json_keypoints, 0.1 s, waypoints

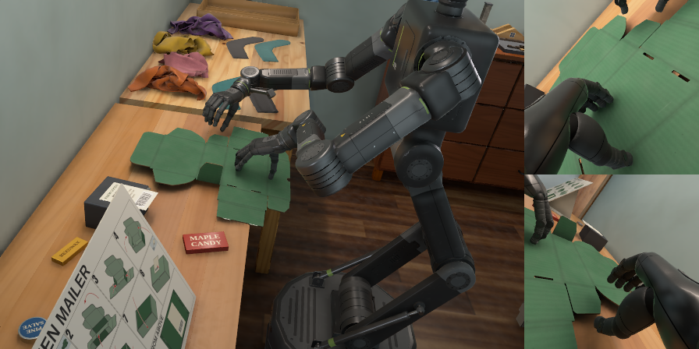R 537 -165 853, 25 54 -81, 34 73 59, 54, tips 15 13 125, 21 81 125, 4 82 125, -12 82 122, -27 84 109. L 393 11 817, 13 1 -99, -98 15 -13, 80, tips 14 1 125, 21 -94 125, 4 -95 126, -12 -95 122, -28 -95 107. Base. Camera 359 1249 1580, 1 -85 -53, -99 -9 13
{"right": {"points": [507.7, -229.5, 949.7, 524.9, -192.0, 831.1, 549.9, -138.0, 874.7], "thumb": [15.0, 12.6, 124.7], "index": [21.2, 81.2, 125.4], "middle": [3.9, 81.5, 125.4], "ring": [-12.5, 82.4, 121.8], "little": [-27.2, 83.9, 109.3]}, "left": {"points": [377.1, 10.0, 936.3, 343.5, 18.2, 810.9, 441.8, 3.6, 823.7], "thumb": [14.3, 0.8, 124.6], "index": [20.6, -94.1, 125.2], "middle": [3.9, -94.9, 125.8], "ring": [-12.4, -94.8, 121.7], "little": [-28.2, -95.2, 107.0]}, "base": [0.0, 0.0, 0.000]}

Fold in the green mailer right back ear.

{"right": {"points": [507.4, -225.2, 937.0, 524.5, -188.0, 818.2, 549.6, -133.8, 861.9], "thumb": [14.9, 12.6, 124.7], "index": [20.4, 80.9, 125.4], "middle": [3.9, 81.6, 125.4], "ring": [-12.5, 82.2, 121.8]}, "left": {"points": [368.6, 9.5, 932.7, 341.9, 18.6, 805.7, 439.9, 3.0, 824.0], "thumb": [14.8, 0.8, 124.7], "index": [20.6, -93.6, 125.1], "middle": [3.9, -96.2, 126.0], "ring": [-12.4, -94.4, 121.6], "little": [-28.0, -95.0, 107.3]}, "base": [0.0, -0.5, 0.000]}
